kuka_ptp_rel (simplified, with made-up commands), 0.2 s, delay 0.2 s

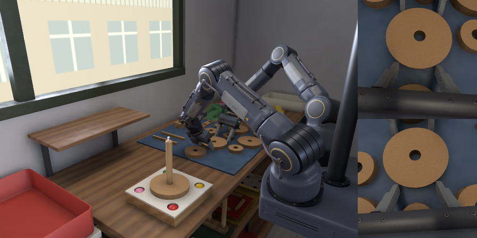R joints 25 48 4 87 17 47 62, 515 -249 25, 8 56 -82, 99 -13 0, 69. L joints -22 69 -7 72 32 43 78, 533 -112 24, -7 -56 -83, -99 13 0, 69. Torso joints 497. Base. Camera -85 923 591, 57 -75 -34, -80 -60 0

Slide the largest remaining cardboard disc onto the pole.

R: PTP_REL {A1 -3.35, A2 -3.61, A3 0.19, A4 3.17, A5 0.19, A6 -0.18, A7 2.97}
R: GRIP(69.1)
L: PTP_REL {A1 0.80, A2 -5.66, A3 -0.49, A4 5.06, A5 -0.24, A6 0.56, A7 -0.51}
L: GRIP(68.8)
